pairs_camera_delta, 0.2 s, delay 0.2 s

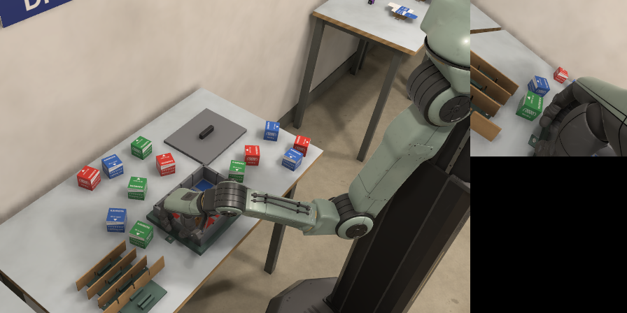R -159 197 1355, -17 67 73, -79 -53 30, 21, tips 20 36 148, 30 76 150, 8 76 150, -13 48 79. Base. Camera 1189, 9 -72 -69

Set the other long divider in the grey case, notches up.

position x=-55 y=+58 z=-61 rotation rx=-0.8 ry=+0.0 rz=-0.1 grip=+1 thumb thumb_x=+0 thumb_y=+0 thumb_z=+0 index index_x=+0 index_y=-1 index_z=+0 middle middle_x=+0 middle_y=+0 middle_z=+0 ring ring_x=+0 ring_y=+0 ring_z=+0
